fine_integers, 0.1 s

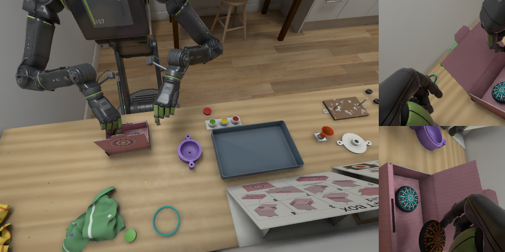R 490 -46 94, 28 -25 -93, 66 75 0, 30, tips 14 15 124, 15 75 125, 6 45 63, -10 43 56, -22 42 51. L 477 156 126, 28 -17 -95, -86 39 -32, 40, tips 15 -9 124, 14 -85 125, 6 -44 74, -10 -40 66, -21 -39 60. Base. Camera 903 205 749, -51 7 -86, 14 99 0
48966,-4562,9414,9820,25926,-1983,2957,1425,1537,12434,1545,7516,12530,610,4474,6273,-996,4279,5613,-2196,4200,5068,47695,15591,12601,-15944,24973,-4426,4023,1513,-892,12439,1450,-8477,12533,611,-4352,7416,-962,-4016,6558,-2101,-3877,5968,0,0,0

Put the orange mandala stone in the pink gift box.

49141,-3738,9307,9838,25919,-1958,1399,1563,3365,12128,1730,5714,12129,610,4476,6265,-1007,4301,5610,-2162,4202,5057,47723,18442,13104,-17373,24320,-5803,4004,1508,-902,12440,1450,-8547,12531,612,-4354,7427,-969,-4016,6520,-2076,-3875,5965,1,5,2
